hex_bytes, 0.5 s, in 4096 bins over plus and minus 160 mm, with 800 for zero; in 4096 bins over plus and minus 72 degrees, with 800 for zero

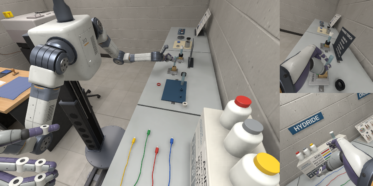R -191 240 134, 86 35 37, 46 -21 -86, 96, tips 15 -12 123, 21 106 124, 4 106 125, -13 107 122, -28 104 102. L 266 548 1060, 82 57 0, -4 5 -100, 4, tips 16 -34 124, 16 -59 125, 7 -45 62, -10 -42 56, -22 -42 51. Base. Camera 1513, -4 65 76, 100 6 0

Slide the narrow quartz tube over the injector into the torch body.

800800800800800800000800800800800800800800800800800800800800800800776809863800800800FFF800800800800800800800800800800800800800800800800800800
